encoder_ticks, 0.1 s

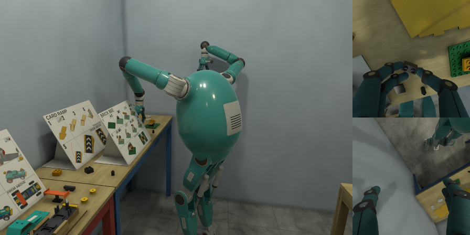R joints -52 108 98 107 -61 113 123, 293 -414 381, 0 1 -100, 0 100 1, 126, tips 0 -75 146, 12 74 147, -12 74 147. L joints 120 45 -125 103 -72 46 -16, 454 131 57, 1 1 -100, 12 -99 -1, 20, tips 0 18 145, 12 -24 147, -12 -13 144. Torso joints 466. Base. Camera -858 1268 568, 63 -74 -26, -76 -65 2
1451,3279,3166,3268,1353,3338,3452,126,0,-75,146,12,74,147,-12,74,147,3415,2564,625,3221,1229,2571,1863,20,0,18,145,12,-24,147,-12,-13,144,466,0,0,2048

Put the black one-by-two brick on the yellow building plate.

1451,3279,3167,3269,1353,3338,3452,126,0,-75,146,12,74,147,-12,74,147,3415,2564,625,3221,1230,2572,1863,6,0,15,144,12,-13,145,-12,-16,145,466,0,0,2048
